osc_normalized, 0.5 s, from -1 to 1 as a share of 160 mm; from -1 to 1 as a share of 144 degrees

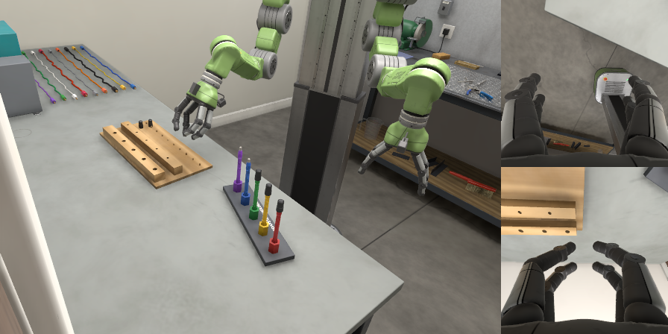R 570 -193 166, 55 -13 -82, 24 97 0, 25, tips 18 -20 146, 18 21 146, -18 20 146, -18 -21 146. L 451 376 179, 0 0 -100, 0 -100 0, 126, tips 18 74 147, 18 -74 147, -18 -74 147, -18 74 147. Base. Camera 1311 424 670, -74 -39 -54, -51 86 8

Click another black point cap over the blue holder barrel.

[-0.276, -0.711, -0.121, 0.000, -0.001, -0.076, 0.61, 0.000, 0.000, 0.000, 0.000, 0.000, 0.000, 0.000, 0.000, 0.000, 0.000, 0.000, 0.000, 0.000, 0.000, 0.000, 0.000, 0.000, 0.000, -1.00, 0.000, 0.000, 0.000, 0.000, 0.000, 0.000, 0.000, 0.000, 0.000, 0.000, 0.000, 0.000, 0.000, 0.000, 0.000]
